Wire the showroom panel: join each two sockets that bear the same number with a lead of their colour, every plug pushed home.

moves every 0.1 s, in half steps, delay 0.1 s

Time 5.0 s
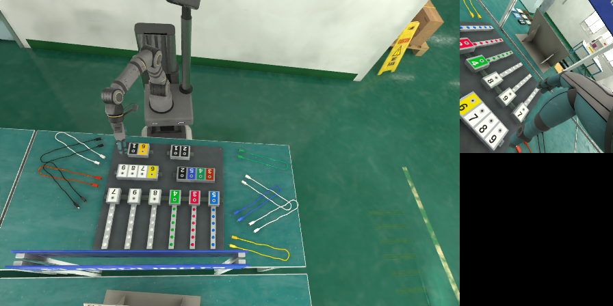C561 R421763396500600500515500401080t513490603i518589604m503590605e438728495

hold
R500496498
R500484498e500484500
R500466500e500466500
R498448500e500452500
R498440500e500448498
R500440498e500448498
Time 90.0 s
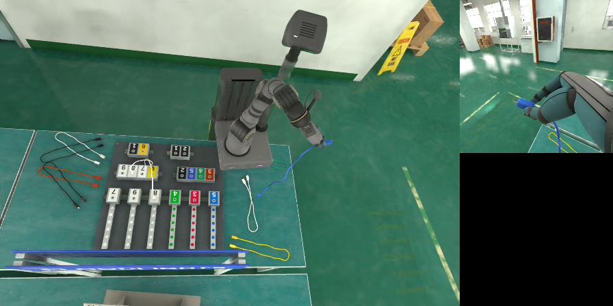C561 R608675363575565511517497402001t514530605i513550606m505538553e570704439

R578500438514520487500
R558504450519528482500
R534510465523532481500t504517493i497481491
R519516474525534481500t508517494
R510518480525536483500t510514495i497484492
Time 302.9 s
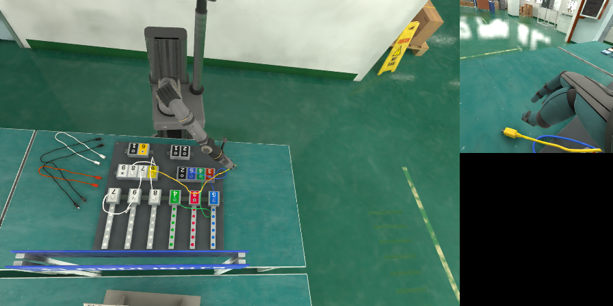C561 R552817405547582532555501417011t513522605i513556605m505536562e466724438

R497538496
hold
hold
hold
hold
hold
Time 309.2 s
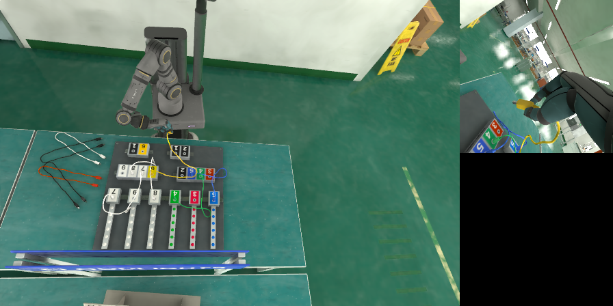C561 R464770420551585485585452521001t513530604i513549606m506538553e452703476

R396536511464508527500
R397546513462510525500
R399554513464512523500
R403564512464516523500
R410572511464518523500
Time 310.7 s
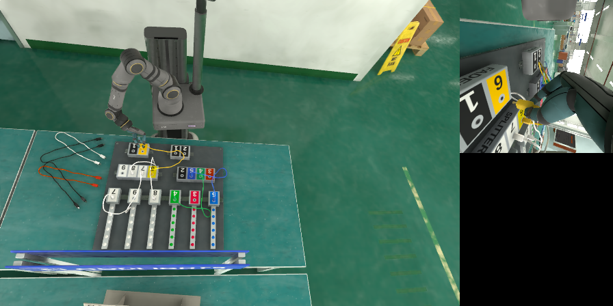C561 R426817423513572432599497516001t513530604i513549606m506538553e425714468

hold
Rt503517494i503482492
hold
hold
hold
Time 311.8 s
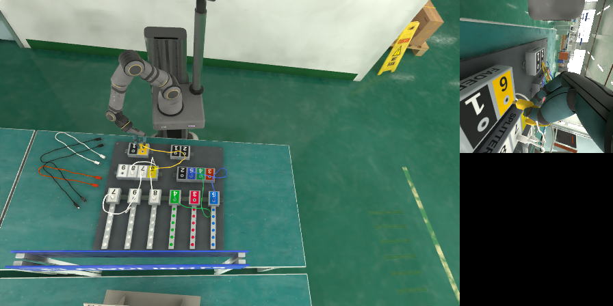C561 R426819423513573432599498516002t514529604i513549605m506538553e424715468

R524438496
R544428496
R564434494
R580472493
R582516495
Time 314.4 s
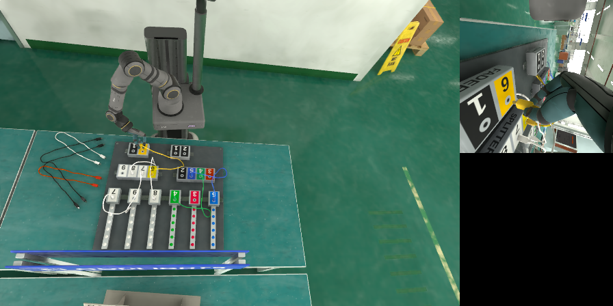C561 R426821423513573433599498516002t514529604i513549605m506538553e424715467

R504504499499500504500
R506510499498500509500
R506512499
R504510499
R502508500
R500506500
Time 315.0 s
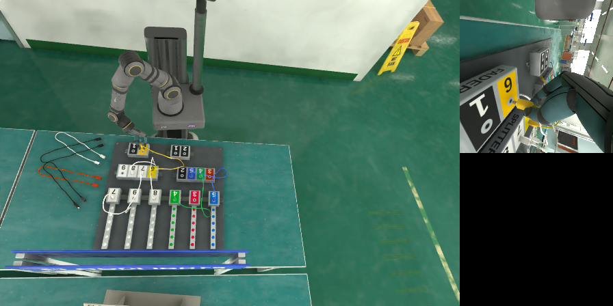C561 R427822423510572432599502516002t514529604i513549605m506538553e424715467

R500506498
R500506498500502500500
R500508498500510500500
R500506500500518500500
R502506500500524500500
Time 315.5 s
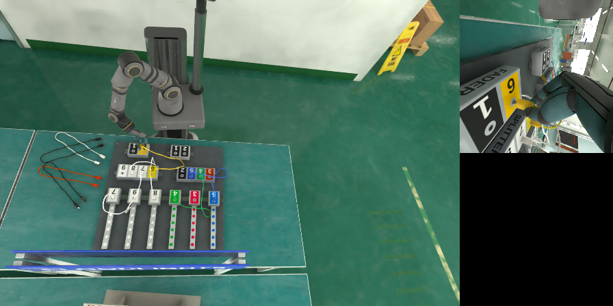C561 R427824423509572431599501514001t513529604i513549605m506538553e423716466

R502504498500528500500
R504504497500530500500
R502504498500530500500
R502504498500530500500
R502504498500526502500
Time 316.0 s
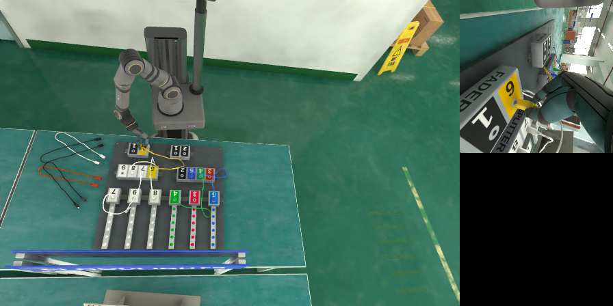C561 R427824423497572431600501496001t513529604i513549605m506538553e425714469

R500504500502520500500
R500502500
hold
hold
R495506497500486502500t505522491i504480491
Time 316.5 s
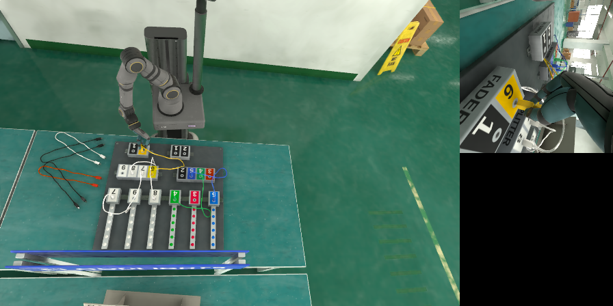C561 R427824423486572432598501481001t512529604i513549605m506538553e426713470

R493508497500472502500t506531484i506471484
R489510496500462500500t507533482i507470482
R489514498500460500500i507469482
R489516498500460500500e472526483
R489516496502460500500
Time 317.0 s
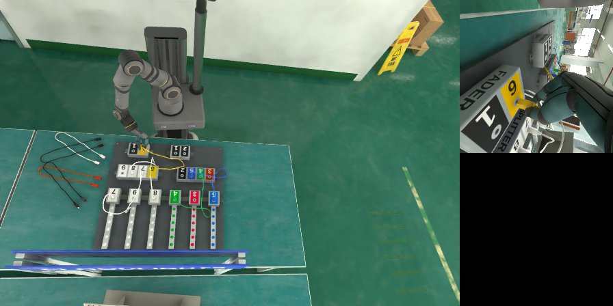C561 R426825423499572430600501500000t513530604i513549605m506538553e423716467

R489514496502460502500
R491514494502460502500t505530484i507468481
R491514494500460502500t503530483
R491516494500462502500
R493516495500474502500
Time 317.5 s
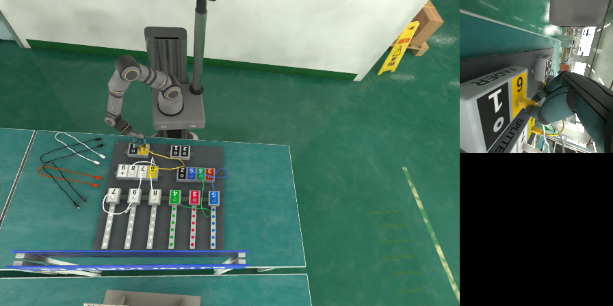C561 R426826423520572433595501530000t514533603i513551606m506538553e420720463

R495514495
R497512496502496502500
hold
hold
R499514494500486502500t504528484i508463478
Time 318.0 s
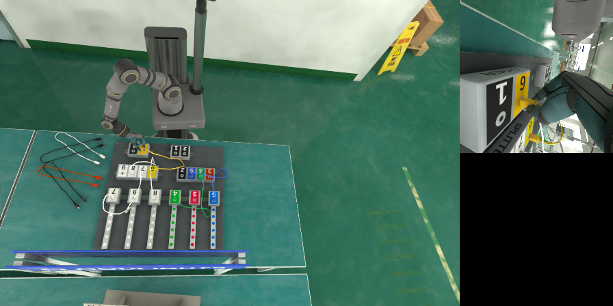C561 R425827423528572436591501541000t513535602i513553606m506538553e419722461

R499514492500472502500t505529483i509462477
R498514490500462502500t505530483
R496514491500460502500i509462476
R498516490500458502500
R498516490500460502500
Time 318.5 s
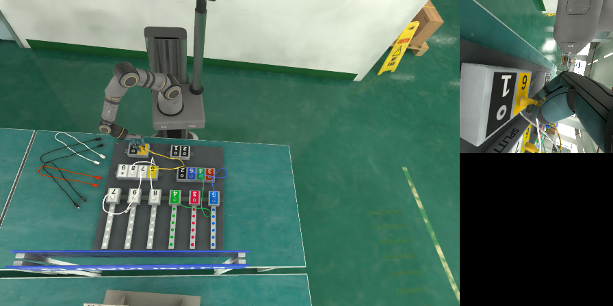C561 R425827422537572441584501554000t513535602i513553606m506538553e418724458

R499514492500472502500
hold
hold
R501514496
hold
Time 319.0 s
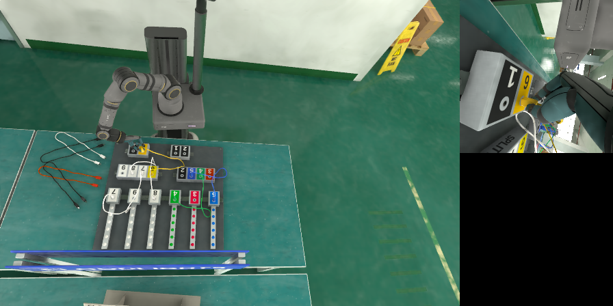C561 R425827422549571450571501571000t514536602i512554606m506538553e418727454

R501512496t502522488i506468484
R499506496t501508497i502488497
R499500496t500499500i500501500
R498500498i500501500
R496500501t500498500i500501499
R487498508t500497500i500500499
R478490514t500493501i500503499m500500501
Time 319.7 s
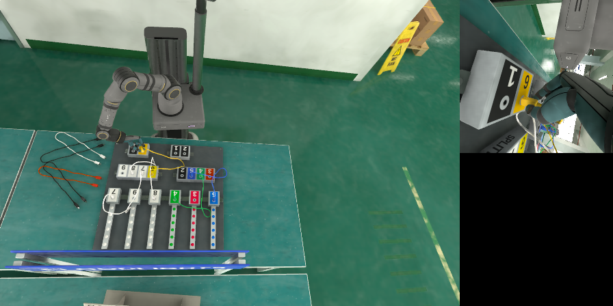C561 R425827422549572450570501571001t514534602i512558607m506538553e419726454

R471470518t499492501i500500499m500499505
R469446518502500500500t499492502i501497499m500498506
R466424516507508495500i501497500m500499506e510470531
R462414515512516490500t499496501m500500504
R460422505517524483500m500501503
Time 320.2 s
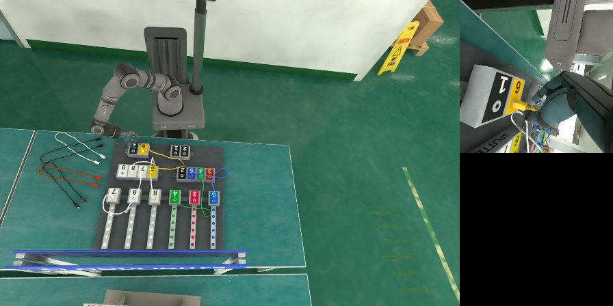C561 R420820425549572450571501571009t513525604i512558605m506536558e420723458

R462438493520528478500i500499500m500500502
R465460478524532475500m500500502
R468478471524532475500
R471490467524532477500
R475496464524532477500
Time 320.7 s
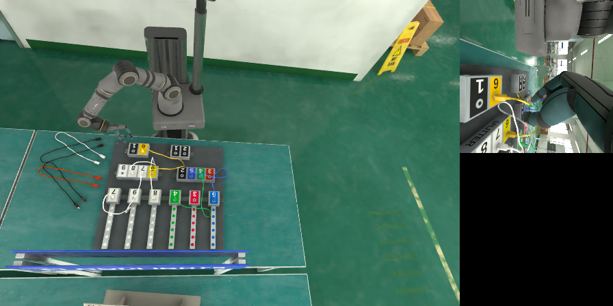C561 R411806424549572452583479552011t512523604i513557606m506536562e417724460

R477500464524534477500
R477500464524534477500
R477500464522534478500
R477500464522532478500
R477500464522532478500
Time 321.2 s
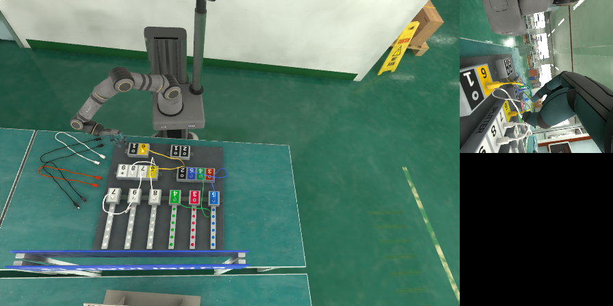C561 R405805416550573453587457524011t512523604i513557606m506536562e412731457

R477500464524532477500
R477500464524534477500
R477502466522534478500
R475500466522534478500
R475500466522534478500
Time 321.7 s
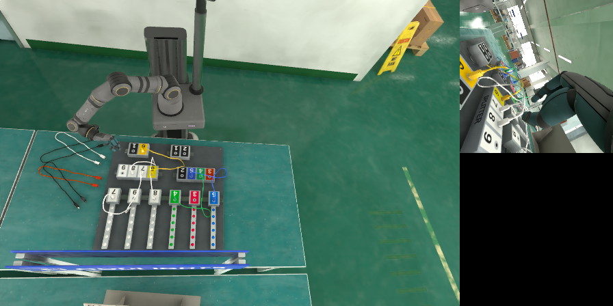C561 R401805409551573454581441497011t512523604i513557606m506536562e409737456

R475500464524534477500
R477500464524532477500
R477500464522532478500
R477500464522532478500
R477500466522534478500
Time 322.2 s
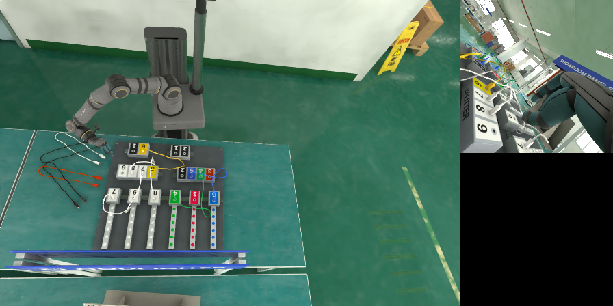C561 R395806400552572454563431464011t512523604i513557606m506536562e407741456

R477500464524534477500
R477500464524534477500
R477500464524534477500
R477500466522534478500e499496504
R477500466522532478500
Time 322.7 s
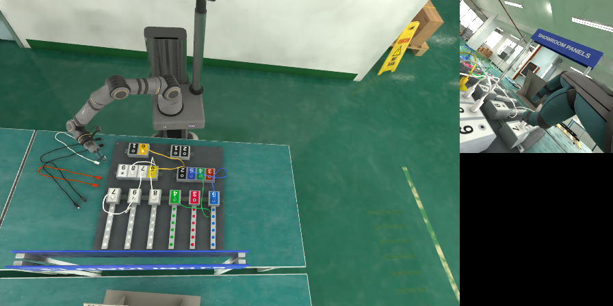C561 R389806393553571454538432438011t512523604i513557606m506536562e407742455

R477500466522532478500
R477498464524532477500
R477498464524534477500
R477500464524534477500
R477500464524534477500
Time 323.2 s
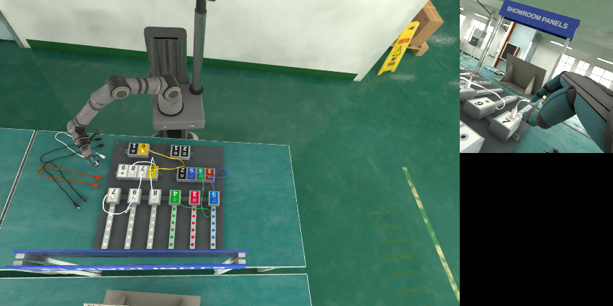C561 R384806385554570453509440420011t512523604i513557606m506536562e408741455

R477500464524532477500
R477498464522532478500
R477500466523532480500
R477500466525534479500
R477500466524534477500
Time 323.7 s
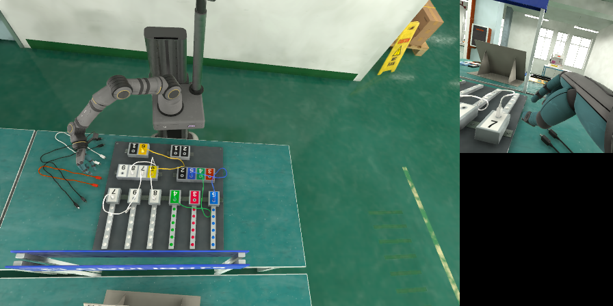C561 R379806378555569453481455413011t512523604i513557606m506536562e410739453

R477500464524534477500
R477502464522532478500
R477510464525532479500
R477520466525534479500
R482536471524534477500
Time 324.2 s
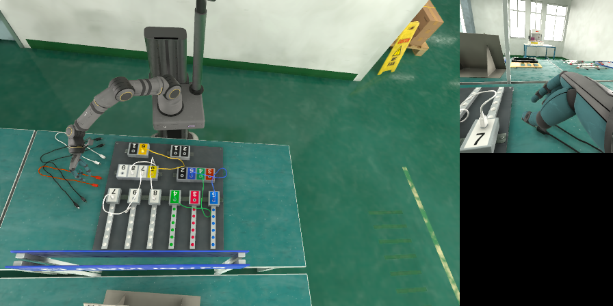C561 R373806369555568452451479415011t512523604i513557606m506536562e413738449

R485552476523532480500
R491572485516524485500
R497580493509514492500
R500576498
R500558500502502500500
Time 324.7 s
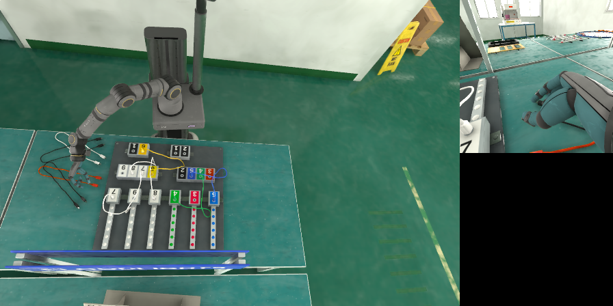C561 R370817365554568451434499425011t512523604i513557606m506536562e414744445

R500536500
hold
hold
hold
hold
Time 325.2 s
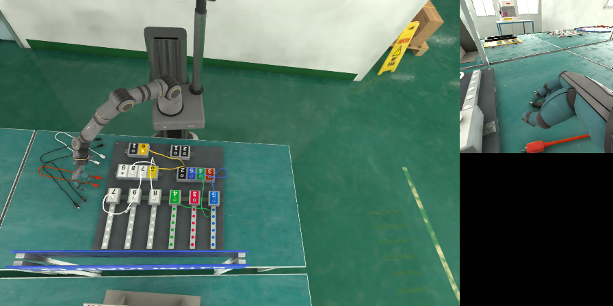C561 R370827365554568451432500426011t512523604i513557606m506536562e412749444

B502496500
B508485500
B516472500
B521464500
B520465500
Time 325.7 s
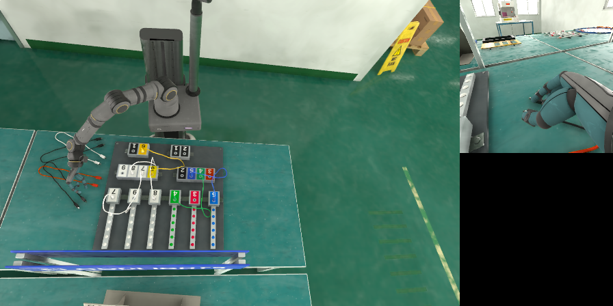C561 R365826361554568450432499426011t512523604i513557606m506536562e407749439

B514474500
hold
hold
hold
hold
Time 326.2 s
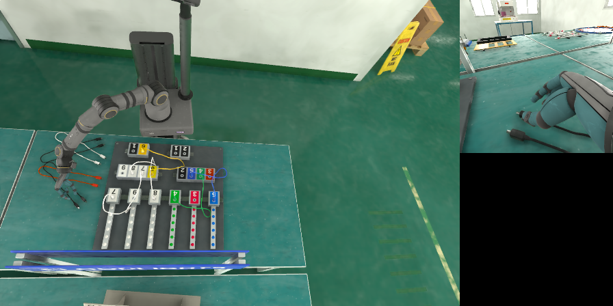C561 R355827353554568451432500426011t512523604i513557606m506536562e397749432

hold
hold
hold
R509508502500498500500
R517520505500496500500
R526538509500494500500
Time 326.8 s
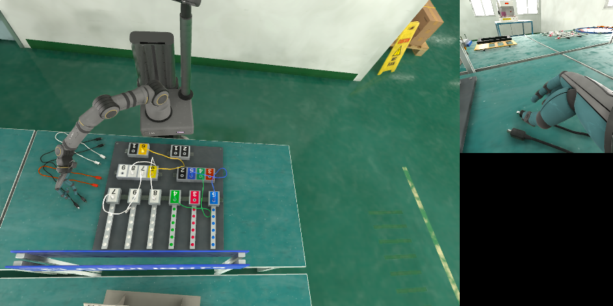C561 R355827353554568451432500426011t512523604i513557606m506536562e397749432

R528552511500492500500
R524558510500492500500
R515554505500494500500
R509542502
R504530501
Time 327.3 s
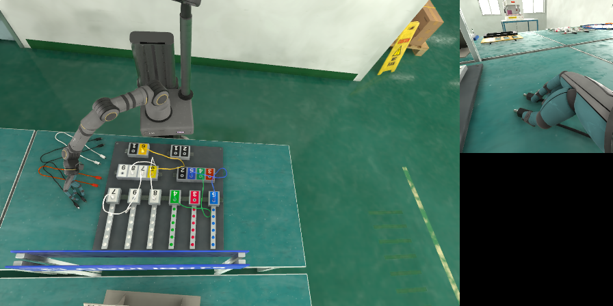C561 R361837355556568454437500423011t512523604i513557606m506536562e396754431

hold
hold
hold
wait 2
R502502498t500504500i500494500
hold
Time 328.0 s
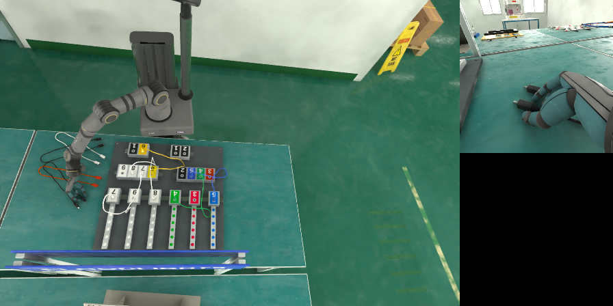C561 R361841356557568454437500422011t513523604i513556606m506536562e395757431

Ri500494500
Rt500504500i501493500
Ri501493500
Rt499500500
Rt500506498i501492497m500500499
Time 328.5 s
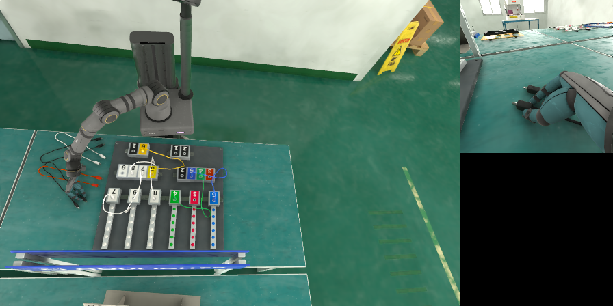C561 R361841355557568454437500422003t513527605i513549607m506536562e395757431

R502498500t500513496i502486494m500500497
R502486500t501518493i503483491
R500466500t501515495i503486494m500500497
R500442500t501510497i501492497m500500497
R500420500500498500500t501507498i500493498
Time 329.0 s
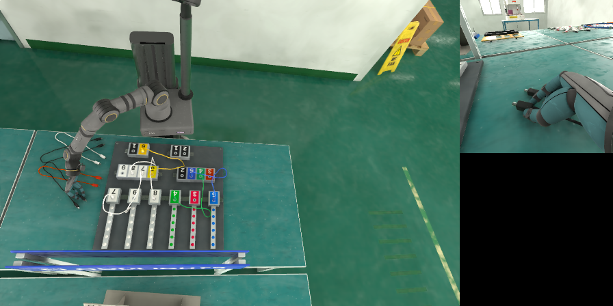C561 R361838355556568454437500423002t513528604i515548606m506536559e396755431

R502402500497492505500m500500497
R504392499492484512500i501492497
R509396506487478519500m500500497
R517408513484472523500
R524422522482468526500
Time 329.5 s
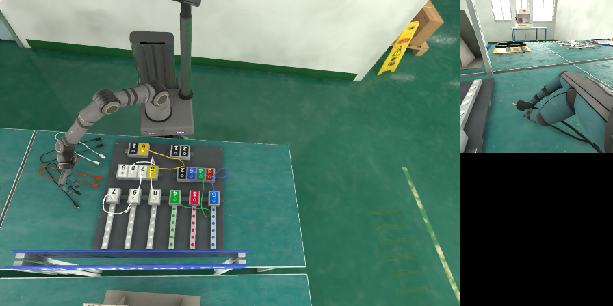C561 R362819356556570455443493418002t513527604i513548606m506537555e400742433

R529432525480466526500t501508498i501491497m500501499
R534442528480466526500m500501499
R536450530480466524500t502510497i502490496
R536458530480468524500t502512496i502488496
R536466530480468526500t501514495i502487495
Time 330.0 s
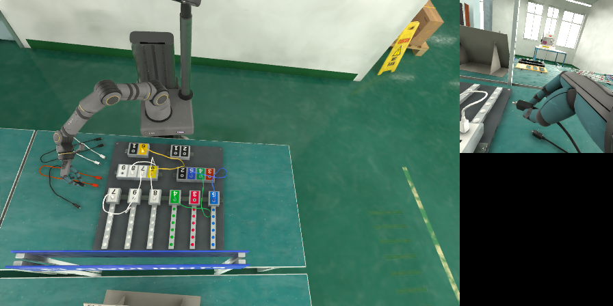C561 R369803362552575458471470409003t513527604i513548605m506538553e402732438

R534476530482468526500t501512496i502489496m500500499
R536486530482466526500t500507498i501493497
R536492530482466526500
R536496530480466526500
R534498532482468526500i501492498e499490514
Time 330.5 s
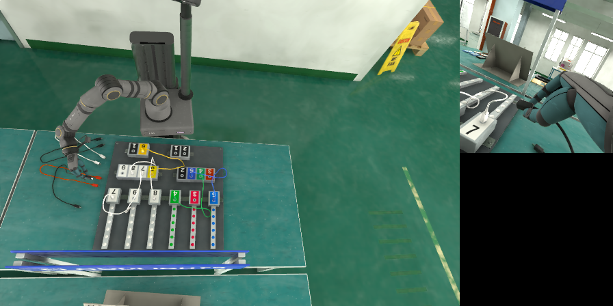C561 R376799369546579459501454411003t513527604i513548605m506538552e404727442

R534500532482468526500
R536500532482468526500
R536498530480466526500
R536498530480466526500
R534500530482466526500
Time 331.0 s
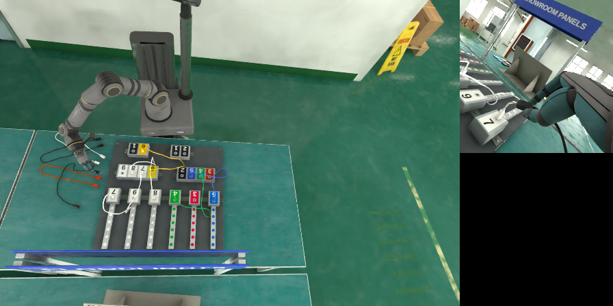C561 R384799376540582458533445423003t513527604i513548606m506538552e404725444

R536500532482468526500
R536500532482468526500
R536498530482468526500
R534498530482466526500
R534500530482466526500
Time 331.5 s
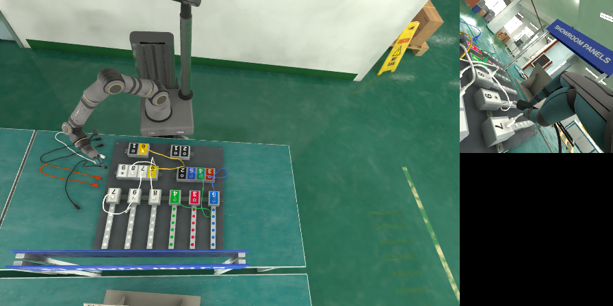C561 R391799383534583456561445443003t513527604i513548606m506538552e406722446

R534500532480466526500
R536500532480468526500
R536500532480468526500
R536500532482468526500
R536500530482468526500
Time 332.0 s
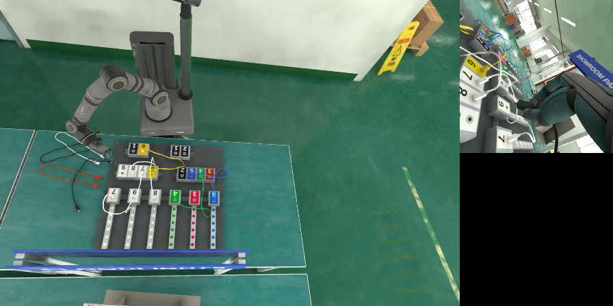C561 R398799389529583452581452466003t513527604i513548606m506538552e410718448

R536500530483468528500
R534500530483466528500
R534500532482466526500
R534500532482466526500
R534500532482468526500
